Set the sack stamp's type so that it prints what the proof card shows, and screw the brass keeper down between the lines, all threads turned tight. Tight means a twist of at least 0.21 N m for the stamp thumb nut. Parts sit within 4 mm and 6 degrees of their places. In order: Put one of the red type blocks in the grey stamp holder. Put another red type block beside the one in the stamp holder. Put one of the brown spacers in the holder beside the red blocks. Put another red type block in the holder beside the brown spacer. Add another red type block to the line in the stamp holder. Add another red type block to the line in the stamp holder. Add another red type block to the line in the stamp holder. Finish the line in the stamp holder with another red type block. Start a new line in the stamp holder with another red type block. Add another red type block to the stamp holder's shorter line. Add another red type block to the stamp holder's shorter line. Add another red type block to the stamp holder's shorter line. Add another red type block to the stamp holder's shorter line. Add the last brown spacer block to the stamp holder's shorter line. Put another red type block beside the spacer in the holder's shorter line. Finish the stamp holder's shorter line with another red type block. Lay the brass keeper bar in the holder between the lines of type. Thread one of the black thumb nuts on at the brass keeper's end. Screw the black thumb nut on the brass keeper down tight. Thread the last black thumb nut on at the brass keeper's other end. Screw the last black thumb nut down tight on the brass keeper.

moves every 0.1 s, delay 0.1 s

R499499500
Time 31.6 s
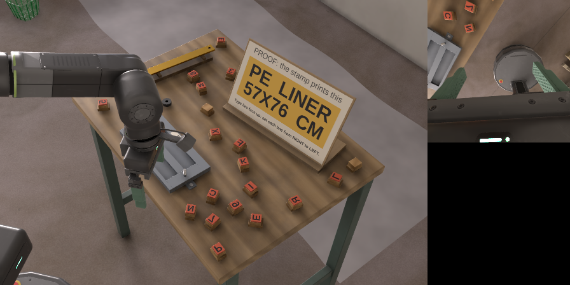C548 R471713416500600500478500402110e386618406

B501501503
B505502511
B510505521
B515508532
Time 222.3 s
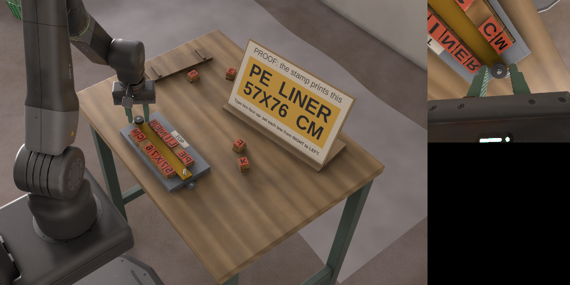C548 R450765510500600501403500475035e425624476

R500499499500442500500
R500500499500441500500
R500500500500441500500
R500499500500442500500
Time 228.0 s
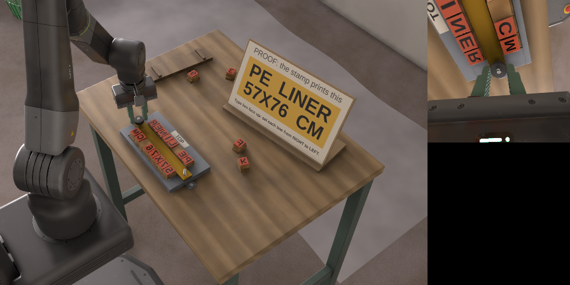C548 R449765510500600501402500481026e425624476

R501500499500511500500
hold
R500500499500496500500
R499499499500475499500
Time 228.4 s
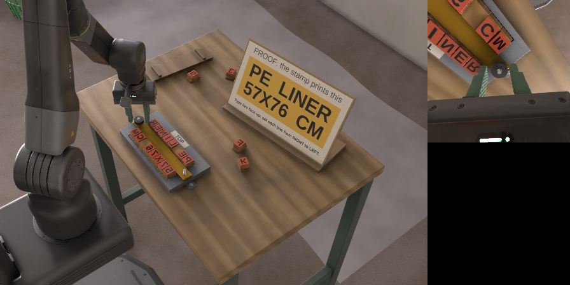C548 R450765510500600501400500500035e425624477

R500499499500454499500
R500499499500445500500
R500500499500443500500
R500500499500443500500
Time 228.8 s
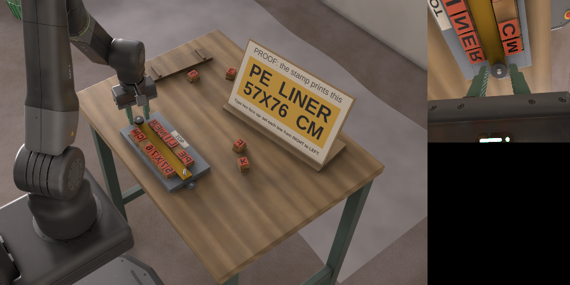C548 R450765510500600501423500437035e425624476

R500500499500444500500
R500499499500444500500
R500499499500443500500
R500499500500443500500
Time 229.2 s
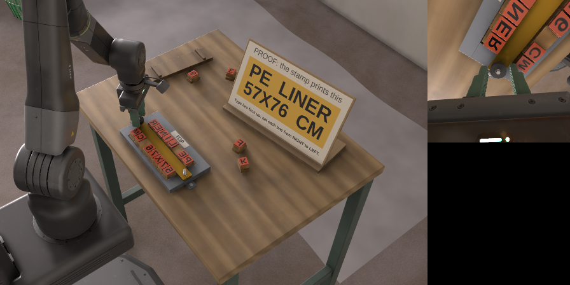C548 R450765510500600500499500400035e425624476

R500500500500443500500
R500500499500443499500
R500499499500443499500
R500499499500443500500
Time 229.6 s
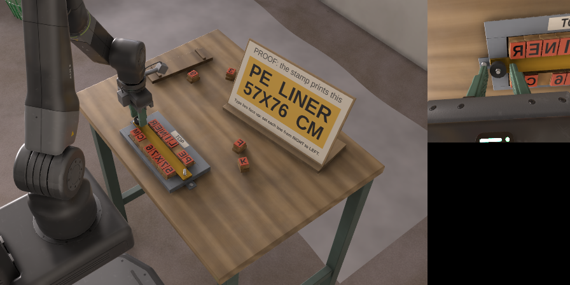C548 R450765510500600500576500435035e425624476

R500500499500443500500
R500500499500443500500
R500499499500443500500
R500499500500444500500
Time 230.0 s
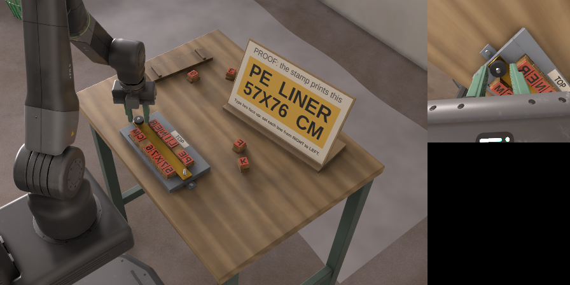C548 R450765510500600500599500517035e425624476

R500500500500444500500
R500500499500443500500
R500499499500443499500
R500499499501443499500
